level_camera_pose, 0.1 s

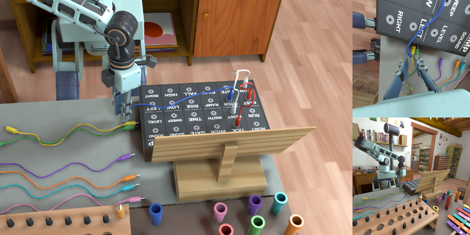R -113 873 762, -5 100 -4, 60 0 -80, 21. Base. Camera 933, 4 76 65, 100 -5 0
R472718440495600496560500420021 B500500500

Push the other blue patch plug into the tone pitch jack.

R473721441495600496560500420021
